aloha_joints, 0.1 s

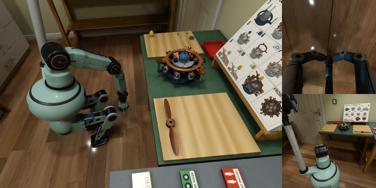R joints -10 106 58 -10 8 67, 307 80 45, -11 0 -99, 68 -73 -7, 20, tips 0 -19 131, 16 8 131, -16 10 131. Torso joints 17. Base. Camera 72 -860 1342, 28 61 -74, 89 -46 -4
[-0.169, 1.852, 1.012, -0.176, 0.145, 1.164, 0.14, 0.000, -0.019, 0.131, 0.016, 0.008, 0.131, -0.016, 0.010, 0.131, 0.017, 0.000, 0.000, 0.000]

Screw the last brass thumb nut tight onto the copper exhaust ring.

[-0.170, 1.854, 1.000, -0.162, 0.162, 1.150, 0.04, 0.000, -0.014, 0.129, 0.009, 0.005, 0.128, -0.009, 0.006, 0.128, 0.017, 0.000, 0.000, 0.000]
